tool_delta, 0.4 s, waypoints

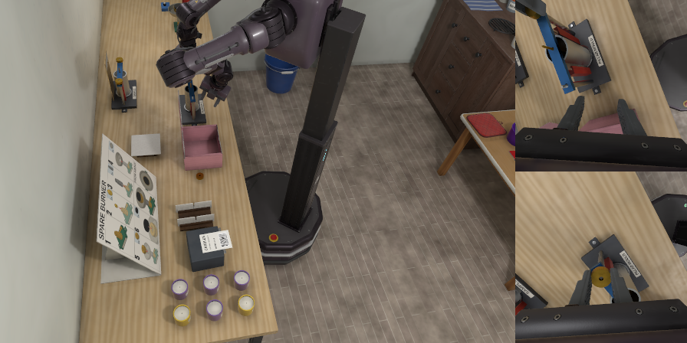R -205 1155 1500, 0 100 0, 94 0 -34, 27. L -102 1142 1311, -27 93 26, 91 33 -26, 50. Base. Camera 2105, 7 77 64, 100 -9 0

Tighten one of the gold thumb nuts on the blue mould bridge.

R500501500500500580492 L500500500
